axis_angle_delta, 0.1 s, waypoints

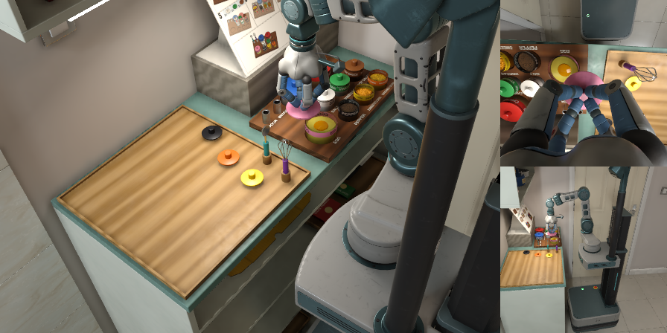R 387 -212 980, 0 1 -100, 71 70 0, 11, tips 0 -16 156, 16 0 156, 0 14 156, -14 0 156. Base. Camera -188 668 1838, 46 -53 -72, -80 -60 -7

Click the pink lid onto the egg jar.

position: -1.7 -4.6 -2.7; rotation: -0.67 -0.73 0.09 0.3; gripper: 0.0; thumb: 0.0 2.2 -1.4; index: -3.3 0.0 -2.4; middle: 0.0 -3.3 -2.4; ring: 3.3 0.0 -2.4
base: 0.0 0.0 0.0
